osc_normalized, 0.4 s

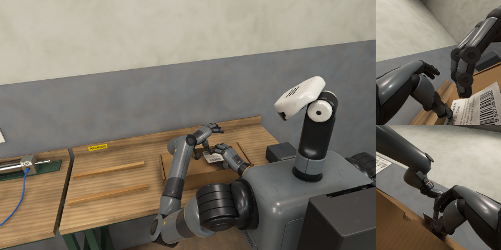R 518 75 982, 80 42 -42, 37 20 91, 33, tips 16 19 124, 25 68 125, 6 68 125, -14 68 121. L 620 41 998, 34 -62 -71, -32 63 -71, 91, tips 17 7 123, 28 -100 125, 6 -100 125, -17 -100 121. Base. Camera -367 383 1688, 85 -19 -50, -24 -97 -5

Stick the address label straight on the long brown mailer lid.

[-0.077, 0.004, 0.000, 0.000, 0.000, 0.000, 0.40, 0.008, 0.022, -0.004, 0.000, 0.000, 0.000, 0.000, 0.000, 0.000, 0.000, 0.000, 0.000, 0.000, 0.000, 0.000, 0.000, 0.000, 0.000, -0.99, 0.000, 0.000, 0.000, 0.000, 0.000, 0.000, 0.000, 0.000, 0.000, 0.000, 0.000, 0.000, 0.000, 0.000, 0.001]
